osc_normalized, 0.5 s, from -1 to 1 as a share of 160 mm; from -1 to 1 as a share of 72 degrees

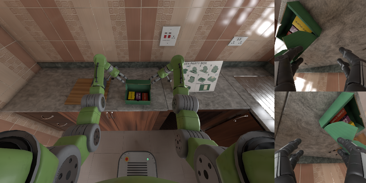R 698 -156 1056, 22 44 -87, -65 73 21, 96, tips 18 -58 147, 18 54 147, -18 58 147, -18 -57 147. L 706 138 1055, 19 -46 -87, 70 69 -21, 96, tips 18 58 147, 18 -54 147, -18 -57 147, -18 58 147. Base. Head 0 52. Camera 112 0 1635, 61 0 -79, 0 -100 0

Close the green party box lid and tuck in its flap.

[-0.221, 0.012, -0.128, -0.004, -0.085, 0.001, -0.66, 0.000, 0.000, 0.000, 0.000, 0.023, -0.005, 0.000, 0.000, 0.000, 0.000, 0.000, 0.000, -0.220, 0.001, -0.125, -0.004, -0.085, 0.000, -0.66, 0.000, 0.000, 0.000, 0.000, -0.026, -0.002, 0.000, 0.000, 0.000, 0.000, 0.000, 0.000, 0.000, 0.000, 0.000, 0.000, 0.000]
